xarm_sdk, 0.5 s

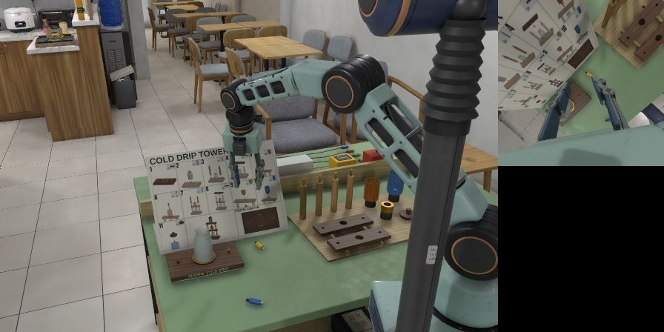R 489 445 233, 25 -5 -97, -18 -98 0, 52. Base. Camera -659 359 805, 91 6 -41, 6 -100 -2
arm.set_servo_cartesian([489.4, 444.8, 232.9, -180.0, -14.5, -10.6])
arm.set_gripper_position(319)
base.move(0.0, 0.0, 0.0)

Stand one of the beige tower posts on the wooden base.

arm.set_servo_cartesian([569.4, 353.3, 247.4, -180.2, -14.4, -16.3])
base.move(-0.1, -0.1, 0.0)
